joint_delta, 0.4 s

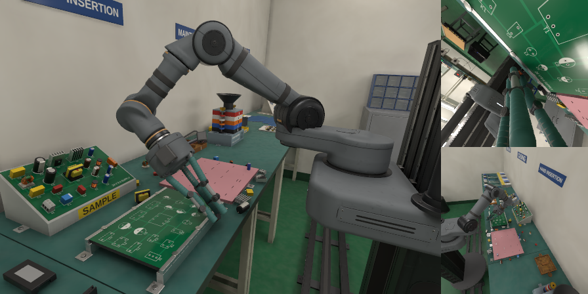R joints 9 -43 50 93 -4 96 -99, 341 206 51, -73 1 -68, 68 0 -73, 17. Torso joints 661. Base. Camera 152 669 353, 36 -89 -28, -92 -39 5

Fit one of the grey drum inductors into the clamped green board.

R494515513477485520492497
